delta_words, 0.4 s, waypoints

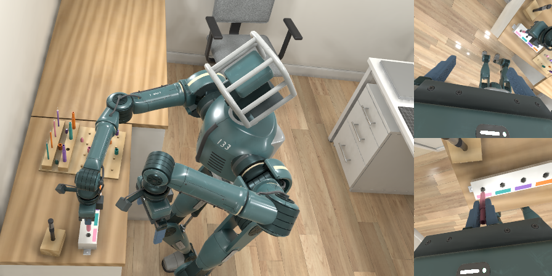R -144 1286 784, 0 100 0, -8 0 100, 12. L 39 978 612, 0 100 0, -42 0 91, 110. Base. Camera 1428, 14 72 68, 98 -19 0

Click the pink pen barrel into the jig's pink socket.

R left 2 down 39 near 1 tipaway 0 close 12 B500500500
